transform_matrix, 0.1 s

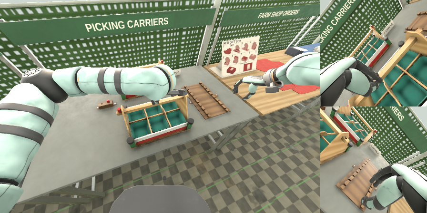R 499 -359 243, 0 0 -100, 94 34 0, 35, tips 13 16 104, 18 63 105, 4 63 106. L 459 16 236, 0 0 -100, -97 -26 0, 0, tips 11 -39 101, 21 -42 105, 3 -41 105. Base. Head 0 42. Camera 136 -3 578, 66 0 -75, 0 -100 0
right matrix: -0.341 0.940 0.003 0.499 0.940 0.341 0.001 -0.359 0.000 0.003 -1.000 0.243; gripper: 0.035; thumb: 0.013 0.016 0.104; index: 0.018 0.063 0.105; middle: 0.004 0.063 0.106
left matrix: 0.258 -0.966 -0.001 0.459 -0.966 -0.258 -0.003 0.016 0.002 0.001 -1.000 0.236; gripper: 0.000; thumb: 0.011 -0.039 0.101; index: 0.021 -0.042 0.105; middle: 0.003 -0.041 0.105
base: 0.000 0.000 0.000
head: -0.002 0.734

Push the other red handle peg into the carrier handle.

right matrix: -0.341 0.940 0.002 0.499 0.940 0.341 0.000 -0.359 -0.001 0.002 -1.000 0.243; thumb: 0.012 0.016 0.104
left matrix: 0.258 -0.966 -0.001 0.459 -0.966 -0.258 -0.004 0.016 0.003 0.002 -1.000 0.236; thumb: 0.010 -0.037 0.101; index: 0.020 -0.041 0.105; middle: 0.003 -0.042 0.105
base: -0.010 -0.003 -0.096
